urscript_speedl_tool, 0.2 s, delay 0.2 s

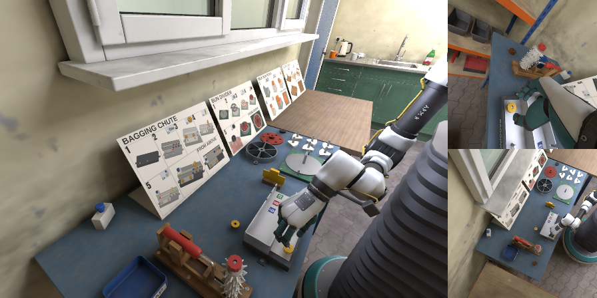R 203 493 324, 0 100 0, -91 0 -42, 36, tips 15 21 124, 24 72 125, 6 73 126, -10 40 64, -22 40 57. Base. Camera 586, 2 55 83, 100 -4 0

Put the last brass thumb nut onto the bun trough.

speedl(in_tool([-0.174, 0.084, -0.030, -0.01, -0.01, -0.64]), a=5)
rq_move(158)
set_thumb([0.000, 0.000, 0.000])
set_index([0.000, 0.000, 0.000])
set_middle([0.000, 0.000, 0.000])
set_ring([0.000, 0.000, 0.000])
set_little([0.000, 0.000, 0.000])
set_base([0.000, 0.000, 0.00])
